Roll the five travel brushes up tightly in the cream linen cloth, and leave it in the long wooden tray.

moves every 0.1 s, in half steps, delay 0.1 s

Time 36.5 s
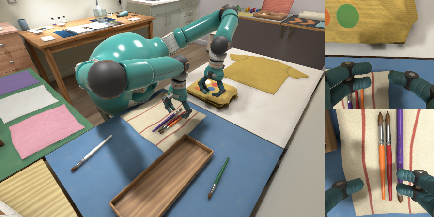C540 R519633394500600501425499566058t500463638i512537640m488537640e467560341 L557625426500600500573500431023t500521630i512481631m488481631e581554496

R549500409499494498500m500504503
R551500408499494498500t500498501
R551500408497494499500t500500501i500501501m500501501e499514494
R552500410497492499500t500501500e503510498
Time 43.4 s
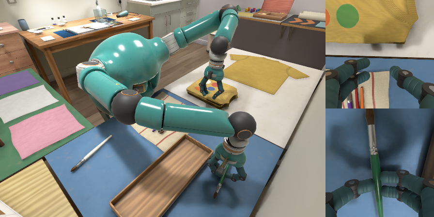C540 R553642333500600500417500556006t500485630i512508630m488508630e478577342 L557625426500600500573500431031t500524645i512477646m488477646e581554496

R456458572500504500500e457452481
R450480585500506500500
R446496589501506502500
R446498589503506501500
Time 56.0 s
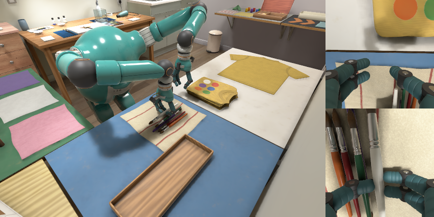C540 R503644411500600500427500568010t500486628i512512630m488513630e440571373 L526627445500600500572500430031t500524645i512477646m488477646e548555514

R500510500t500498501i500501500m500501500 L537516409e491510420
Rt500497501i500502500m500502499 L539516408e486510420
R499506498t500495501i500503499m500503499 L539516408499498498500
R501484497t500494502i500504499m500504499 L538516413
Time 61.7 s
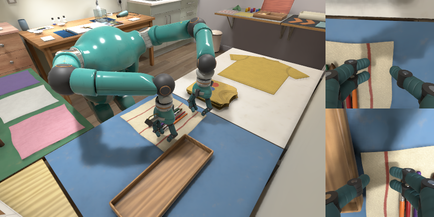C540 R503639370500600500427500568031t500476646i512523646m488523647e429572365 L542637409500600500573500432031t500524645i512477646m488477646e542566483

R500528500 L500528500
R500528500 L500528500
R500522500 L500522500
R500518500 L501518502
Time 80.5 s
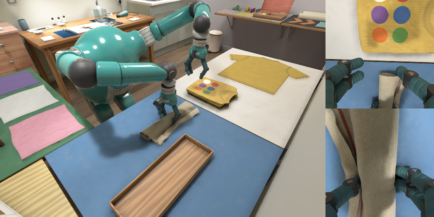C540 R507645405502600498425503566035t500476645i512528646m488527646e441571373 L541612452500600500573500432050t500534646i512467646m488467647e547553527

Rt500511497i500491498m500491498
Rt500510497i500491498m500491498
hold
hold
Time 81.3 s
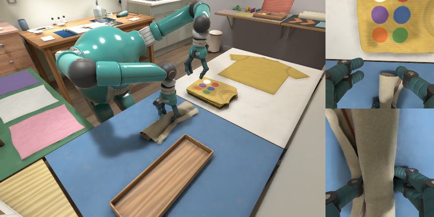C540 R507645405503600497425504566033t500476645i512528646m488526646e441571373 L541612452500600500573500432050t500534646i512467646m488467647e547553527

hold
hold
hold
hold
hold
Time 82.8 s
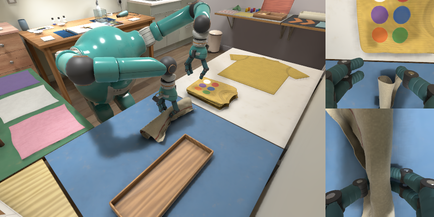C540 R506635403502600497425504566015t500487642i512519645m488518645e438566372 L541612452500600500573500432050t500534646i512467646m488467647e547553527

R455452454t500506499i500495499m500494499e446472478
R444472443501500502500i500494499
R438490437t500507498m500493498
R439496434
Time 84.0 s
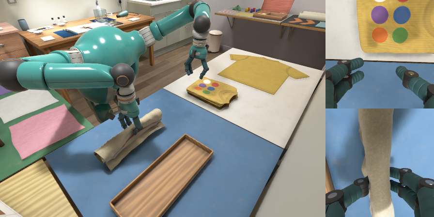C540 R470628365500600500425500566014t500487644i512518646m488517646e395565360 L541611452500600500573500432050t500534646i512467646m488467647e546552527

R484502481 L500502500
R494500494
hold
hold
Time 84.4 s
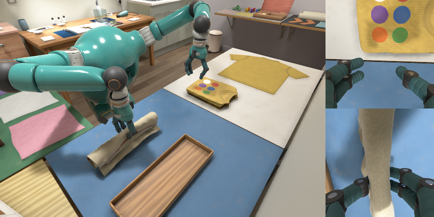C540 R468628363500600500425500566014t500487644i512518646m488517646e393566359 L541612452500600500573500432050t500534646i512467646m488467647e546552527

hold
hold
hold
R500500500500498500500 B501500500
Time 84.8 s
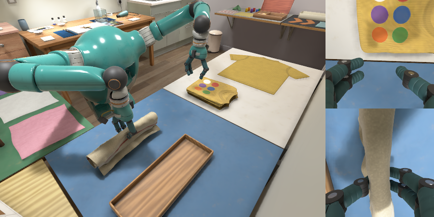C540 R468628363500600500425500566014t500487644i512518646m488517646e393566359 L541612452500600500573500432050t500534646i512467646m488467647e546552527

B502500500
R502500499 B504500500
B505500500
B507500500
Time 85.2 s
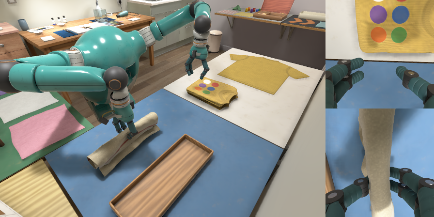C540 R469628362500600500424500565014t500487644i512518646m488517646e394566358 L542612451500600500573500432050t500534646i512467646m488467647e548552526

B508500500
B509500500
B509500500
B510500500
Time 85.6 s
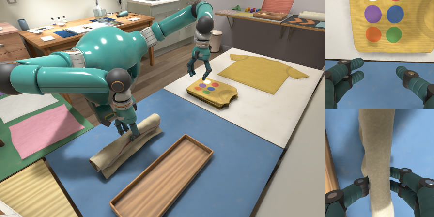C540 R472628359500600500424500565014t500487644i512518646m488517646e397566356 L545612448500600500573500432050t500534646i512467646m488467647e550552523

B510500500
B510500500
B510500500
B510500500
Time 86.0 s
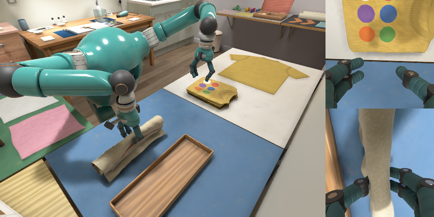C540 R475628356500600500424500565014t500487644i512518646m488517646e400566353 L548612445500600500573500432050t500534646i512467646m488467647e553552520

B509500500
B508500500
B506500500
B505500500
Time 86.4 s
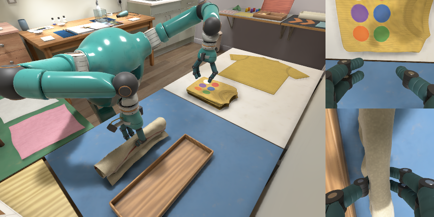C540 R477628354500600500424500565014t500487644i512518646m488517646e402566350 L551612443500600500573500432050t500534646i512467646m488467647e556552518

hold
B501500500
B502500500
B504500500
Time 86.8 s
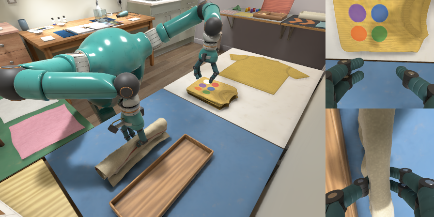C540 R478628353500600500424500565014t500487644i512518646m488517646e403566350 L551612442500600500573500432050t500534646i512467646m488467647e557552517

B504500500
hold
hold
hold
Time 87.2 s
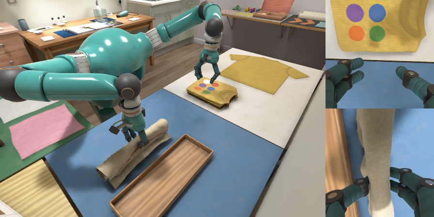C540 R479628353500600500424500565014t500487644i512518646m488517646e404566349 L552612441500600500573500432050t500534646i512467646m488467647e557552516

hold
hold
hold
hold
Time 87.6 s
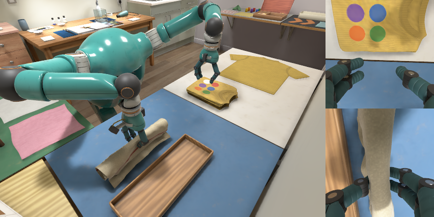C540 R479628353500600500424500565014t500487644i512518646m488517646e404566349 L552612441500600500573500432050t500534646i512467646m488467647e557552516

hold
hold
hold
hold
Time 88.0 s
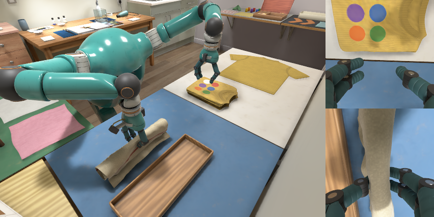C540 R479628353500600500424500565014t500487644i512518646m488517646e404566349 L552612441500600500573500432050t500534646i512467646m488467647e557552516

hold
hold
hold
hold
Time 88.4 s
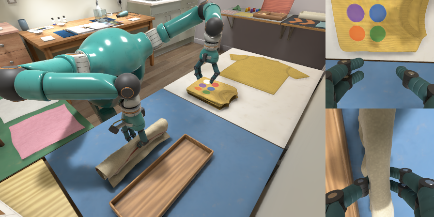C540 R479628353500600500424500565014t500487644i512518646m488517646e404566349 L552612441500600500573500432050t500534646i512467646m488467647e557552516

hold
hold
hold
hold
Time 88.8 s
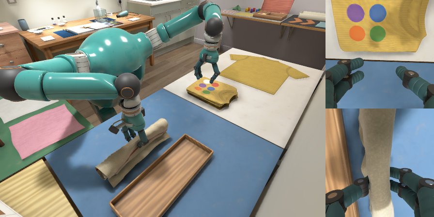C540 R479628353500600500424500565014t500487644i512519646m488517646e404566349 L552612441500600500573500432050t500534646i512467646m488467647e557552516

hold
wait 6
R514508488
R529514474
R540516465500498500500
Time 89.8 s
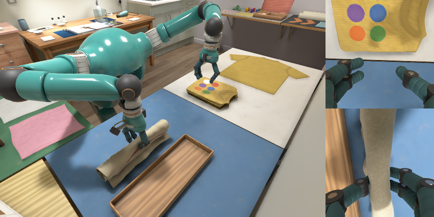C540 R482630350500600500424500565014t500487644i512519646m488517646e407567349 L552612441500600500573500432050t500534646i512467646m488467647e557552516

R545514462
R549510460
R548506459
R546506460
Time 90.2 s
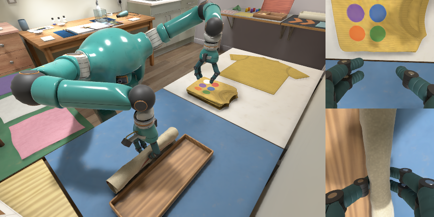C540 R492632342500600500424500565014t500487644i512519646m488517646e417569349 L552612441500600500573500432050t500534646i512467646m488467647e557552516

R543508463
R528504477
R509502492
Ri500493498
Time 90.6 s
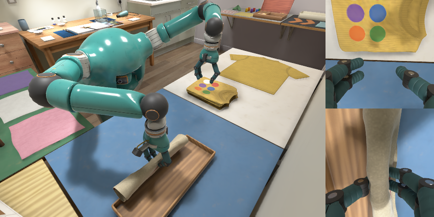C540 R498633337500600500424500565014t500487644i512518646m488517646e424571350 L552612441500600500573500432050t500534646i512467646m488467647e557552516

hold
hold
hold
hold
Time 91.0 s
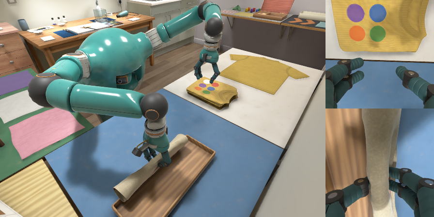C540 R498633337500600500424500565014t500487644i512518646m488517646e424571350 L552612441500600500573500432050t500534646i512467646m488467647e557552516

hold
hold
hold
hold
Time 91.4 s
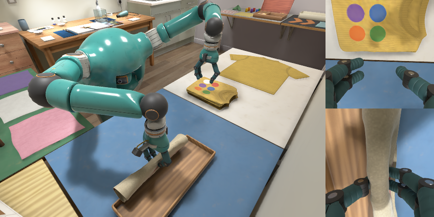C540 R498633337500600500424500565014t500487644i512518646m488517646e424571350 L552612441500600500573500432050t500534646i512467646m488467647e557552516

R509492492500498500500m500492497
R517486486
R522490482
R524500481t500508497i500493498
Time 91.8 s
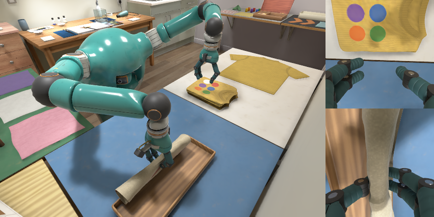C540 R501632334500600500423500564012t500487644i512517645m488516646e427571351 L552612441500600500573500432050t500534646i512467646m488467647e557552516

R524510481500498500500m500493498
R519514484
R511510491
hold
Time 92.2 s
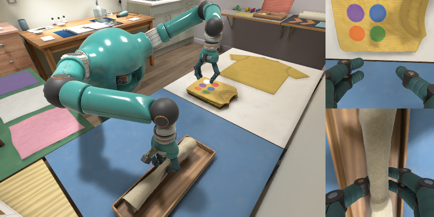C540 R505634331500600500423500563012t500487644i512517645m488516646e433574352 L552612441500600500573500432050t500534646i512467646m488467647e557552516

hold
hold
hold
hold
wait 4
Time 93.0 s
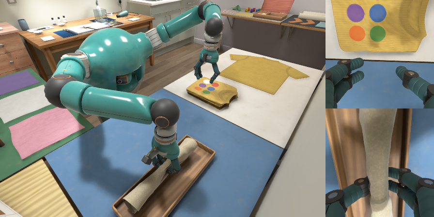C540 R505634331500600500423500563012t500487644i512517645m488516646e433573352 L552612441500600500573500432050t500534646i512467646m488467647e557552516

hold
hold
hold
hold
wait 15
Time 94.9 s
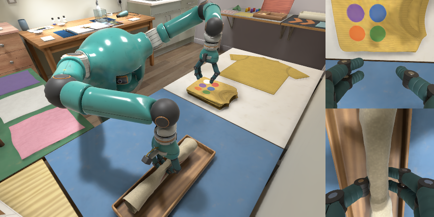C540 R505634331500600500423500563012t500487644i512517645m488516646e433573352 L552612441500600500573500432050t500534646i512467646m488467647e557552516

hold
hold
hold
hold
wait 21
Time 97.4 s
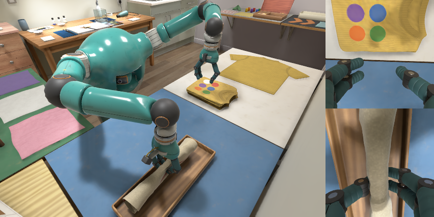C540 R505634331500600500423500563012t500487644i512517645m488516646e433573352 L552612441500600500573500432050t500534646i512467646m488467647e557552516

hold
hold
hold
hold
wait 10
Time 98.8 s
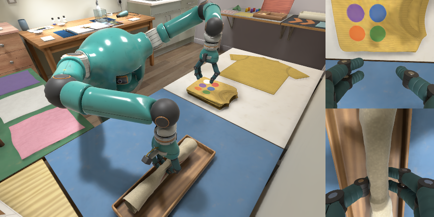C540 R505634331500600500423500563012t500487644i512517645m488516646e433573352 L552612441500600500573500432050t500534646i512467646m488467647e557552516

hold
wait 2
R504510495
R511520491
R513528490
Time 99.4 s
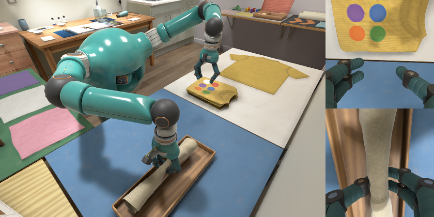C540 R505635330500600500423500563012t500487644i512517645m488516646e434575352 L552612441500600500573500432050t500534646i512467646m488467647e557552516

R511528491
R509528492
R508526493e513508502
R504518495t500501499i500499499m500499499
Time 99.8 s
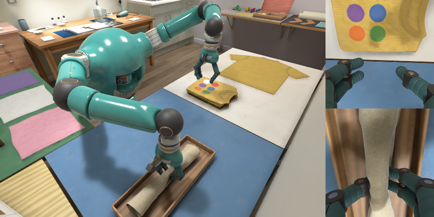C540 R508640329500600500423500563012t500488643i512517645m488516646e437577353 L552612441500600500573500432050t500534646i512467646m488467647e557552516

Rt500488502i500509501m500509501
Rt500479502i500515501m500516501
R499510498t500478502i500516502m500517501
Rt500486501i500514501m500516501
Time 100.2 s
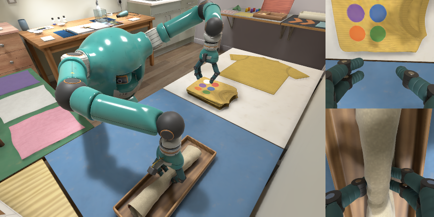C540 R508642328500600500423500563034t500475645i512526646m488525646e438578353 L552612441500600500573500432050t500534646i512467646m488467647e557552516

Ri500506500m500507500
Rt500499500i500501500m500502500
R500498500m500498500
R500490500502500503500
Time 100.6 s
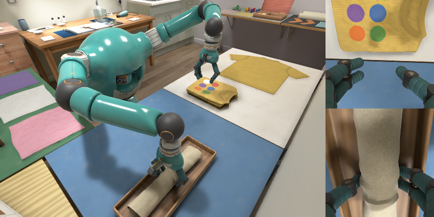C540 R508643328500600500423500563052t500465646i512534646m488535647e438578353 L552612441500600500573500432050t500534646i512467646m488467647e557552516

R498480501505500509500i500499500
R496478505508500509500
R492480509508500509500
R486486512
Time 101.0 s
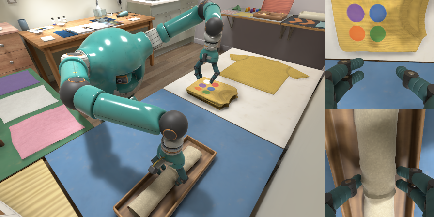C540 R507639329495600504423493563051t500466646i512534647m488533647e441577355 L552612441500600500573500432050t500534646i512467646m488467647e557552516

R483492514
R480494514
R483492514t500496500i500504500m500504500
R487474510t500490500i500509500m500510500
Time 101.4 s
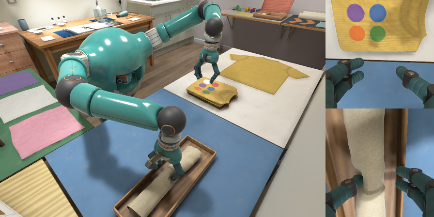C540 R504637332493600505423491563051t500465646i512534647m488533647e436575353 L552612441500600500573500432050t500534646i512467646m488467647e557552516

R491452508t500491500i500509500
R482432517
R466422529
R451426540
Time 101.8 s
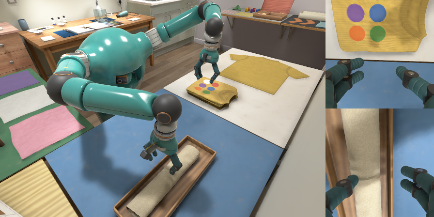C540 R500626335493600505423492563068t500457646i512542647m488542647e430568352 L552612441500600500573500432050t500534646i512467646m488467647e557552516

R445438546
R453456539503500501500
R468472528e463482500
R483488514e483486503
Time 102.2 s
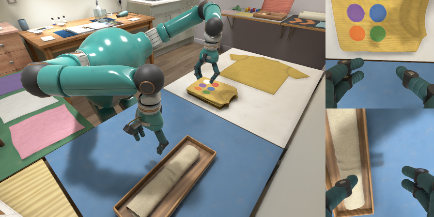C540 R490614343493600505423491563069t500456646i512542647m488543647e419563351 L552612441500600500573500432050t500534646i512467646m488467647e557552516

hold
hold
R502500499
hold
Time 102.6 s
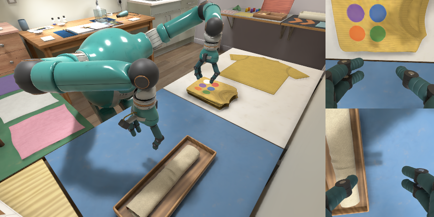C540 R488613344493600506423491563069t500456646i512542647m488543647e419562352 L552612441500600500573500432050t500534646i512467646m488467647e557552516

hold
hold
hold
hold
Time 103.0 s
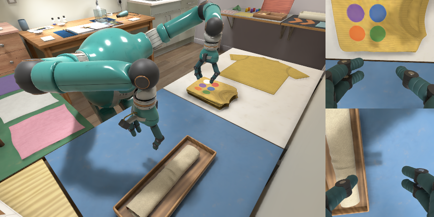C540 R488613344493600506423491563069t500456646i512542647m488543647e419562352 L552612441500600500573500432050t500534646i512467646m488467647e557552516

hold
hold
hold
hold
